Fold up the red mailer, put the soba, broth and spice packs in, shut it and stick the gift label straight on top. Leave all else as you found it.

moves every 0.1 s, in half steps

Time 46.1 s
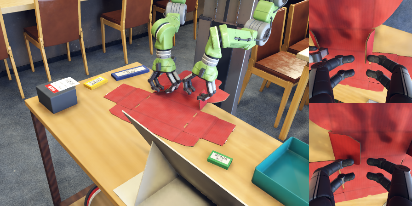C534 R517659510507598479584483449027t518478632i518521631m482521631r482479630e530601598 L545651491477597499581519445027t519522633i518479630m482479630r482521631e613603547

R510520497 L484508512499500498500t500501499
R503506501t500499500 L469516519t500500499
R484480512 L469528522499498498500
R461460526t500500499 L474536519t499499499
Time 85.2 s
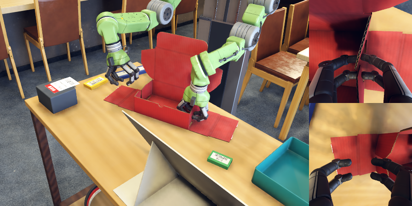C534 R474651512525596487585471456041t518474629i518531630m482530630r482473629e509594578 L542664476499598521590510457001t519507640i518490630m482492624r482510623e592599522

R453500527508500516500t500496501 Lt502497497i500507497
R443524530508500516500t500497501 Lt501489494i499504498r500490494
R455548522508500512500
R476562505509500505500
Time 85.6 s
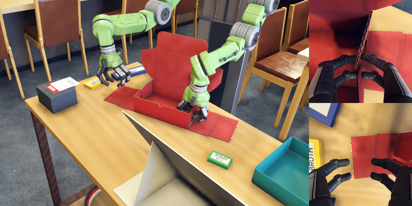C534 R463658517516598492587482454045t518470630i518531630m482530630r482470630e507594578 L542664476499598521590510457001t520505639i518489630m482492624r482510623e592599522

R499558485508500498500r500499500
R524538466509500496500
R536516456511500495500
R539502452513500494500
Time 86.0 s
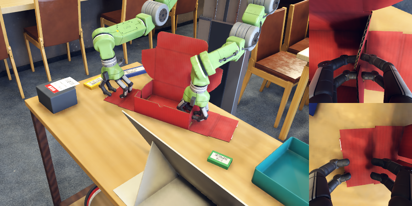C534 R468665510520598500586482453045t518470630i518531630m482530630r482470630e504593570 L542664476499598521590510457001t520505639i518488630m482492624r482510623e592599522

R542494457511500495500
R546488466
R542482477
R533474486
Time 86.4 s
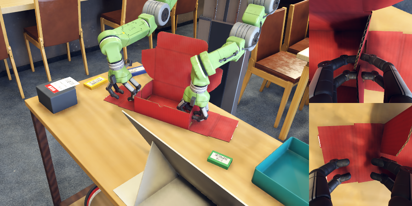C534 R477662504522598504586483452045t518470630i518531630m482530630r482470630e505591564 L542664476499598521590510457001t520505639i518488630m482492624r482510623e592599522

R523464489
R522456489
R525454488
R531456485
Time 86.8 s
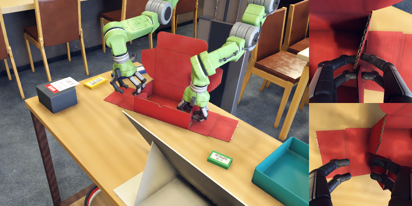C534 R482653501522598504586483452045t518470630i518531630m482530630r482470630e508590565 L542664476499598521590510457001t520505639i518488630m482492624r482510623e592599522

R536460482
R540464481
R543472479
R544478476
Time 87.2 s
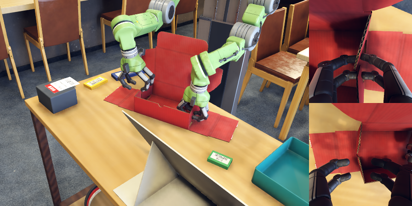C534 R491647496522598504586483452045t518470630i518531630m482530630r482470630e511588563 L542664476499598521590510457001t520505639i518488630m482492624r482510623e592599522

R535484481
R518492491
hold
hold
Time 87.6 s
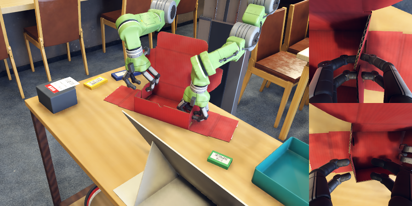C534 R494645494522597504586483452045t518470630i518531630m482530630r482470630e513588562 L542664476499598521590510457001t520505639i518488630m482492624r482510623e592599522

hold
hold
R475486512
R450476525
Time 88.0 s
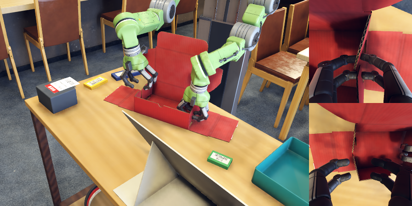C534 R490643496522598504586483452045t518470630i518531630m482530630r482470630e512587562 L542664476499598521590510457001t520505639i518488630m482492624r482510623e592599522

R431484536
R422496545
R418502547
R421506548499500503500
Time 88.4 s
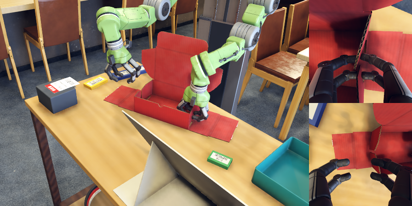C534 R474643505522597503586482452045t518470630i518531630m482530630r482470630e506586565 L542664476499598521590510457001t520505639i518488630m482492624r482510623e592599522

R433522550497500508500 Lt498493499
R449540554494500514500e507520541 Lt497486495e499502498
R472556552490500520500e528536553 Lt497482491
R490568543490500520500e539544552 Lt498481489
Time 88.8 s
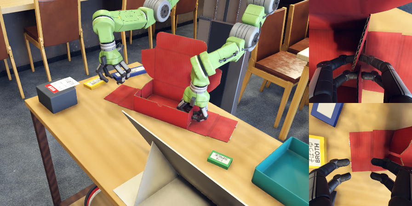C534 R464650514514599499587487453045t518470630i518531630m482530630r482470630e506590573 L542664476499598521590510457000t517501640i518486631m482492624r482509623e592599522

R499566525494500514500 Lt500482489i500510496r500491495
R502552508496500506500 Lt502485490
R503528501
R501510502e501506502 Le499488498
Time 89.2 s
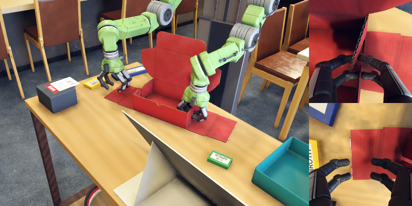C534 R463662517508600496588491453045t518470630i518531630m482530630r482470630e510595578 L542664476499598521589510456000t517498640i518483632m482492624r482509623e592600522

hold
hold
hold
R504498513500504500500
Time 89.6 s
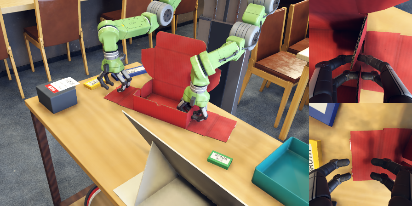C534 R463662518508600496588491453045t518470630i518531630m482530630r482470630e510596578 L542664476499598521589510456000t517498640i518483632m482492624r482509623e592598522

R505498524500508500500
R505498520
hold
hold
